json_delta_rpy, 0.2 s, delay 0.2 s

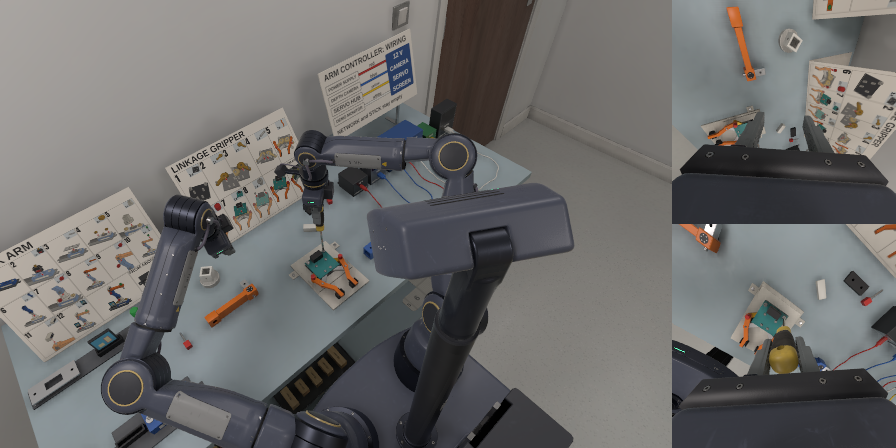R 495 -171 200, 1 2 -100, 65 -76 -1, 33. L 551 76 255, 34 -27 -90, 91 -16 39, 55. Base. Camera -112 228 1007, 52 -39 -76, -66 -75 -6

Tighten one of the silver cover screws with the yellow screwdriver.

{"right": {"position": {"x": -0.1, "y": -0.1, "z": 0.3}, "rotation": {"roll": -0.1, "pitch": -0.5, "yaw": 24.6}, "grip": 0.00}, "left": {"position": {"x": 0.1, "y": -0.3, "z": 0.0}}}
